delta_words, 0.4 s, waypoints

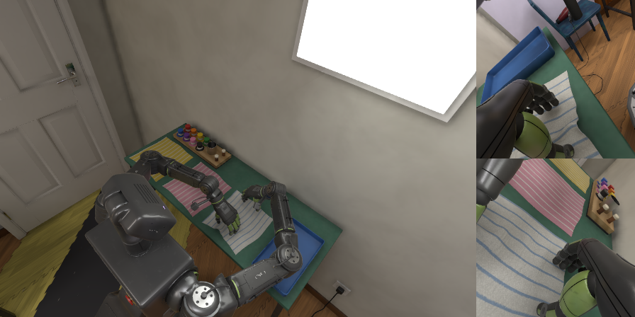R 113 1046 705, 1 100 0, -74 1 68, 64, tips 15 7 125, 21 87 125, 4 86 126, -13 87 122, -28 89 109. L -8 1045 580, 1 100 0, -75 1 66, 64, tips 15 -7 124, 21 -86 125, 4 -86 125, -13 -87 122, -27 -89 109. Base. Camera 1076, 3 72 69, 100 -5 0

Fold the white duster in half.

R right 1 down 13 near 1 tipaway 0 close 1t500499500i500500500m500500500r500500500l500499500 L right 2 down 14 near 1 tipaway 0 open 1t500501500i500500500m500499500r500500500l500500500
